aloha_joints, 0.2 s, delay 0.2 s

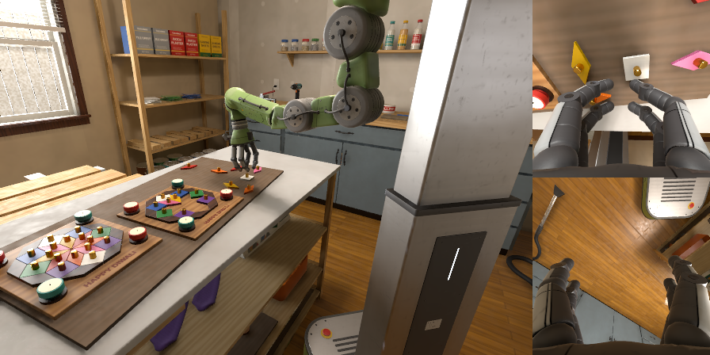R joints 44 -38 82 74 105 165 -29, 315 -425 147, 0 0 -100, 0 100 0, 126, tips 18 -74 147, 18 74 147, -18 74 147, -18 -74 147. L joints 35 -12 75 36 124 144 -137, 400 419 73, -15 -13 -98, 70 -71 -2, 21, tips 19 19 147, 18 -19 147, -18 -18 146, -18 18 146. Torso joints 768. Base. Camera -613 558 442, 91 -19 -37, -20 -98 2
[0.616, -0.210, 1.316, 0.626, 2.168, 2.509, -2.398, 0.17, 0.019, 0.019, 0.147, 0.018, -0.019, 0.147, -0.018, -0.018, 0.146, -0.018, 0.018, 0.146, 0.772, -0.659, 1.437, 1.285, 1.833, 2.875, -0.510, 1.00, 0.018, -0.074, 0.147, 0.018, 0.074, 0.147, -0.018, 0.074, 0.147, -0.018, -0.074, 0.147, 0.768, 0.000, 0.000, 0.000]

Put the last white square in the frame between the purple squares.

[0.562, -0.160, 1.257, 0.615, 2.204, 2.474, -2.398, 0.17, 0.019, 0.018, 0.147, 0.018, -0.019, 0.147, -0.018, -0.018, 0.146, -0.018, 0.018, 0.146, 0.774, -0.661, 1.438, 1.286, 1.834, 2.875, -0.511, 1.00, 0.018, -0.074, 0.147, 0.018, 0.074, 0.147, -0.018, 0.074, 0.147, -0.018, -0.074, 0.147, 0.768, 0.000, 0.000, 0.000]
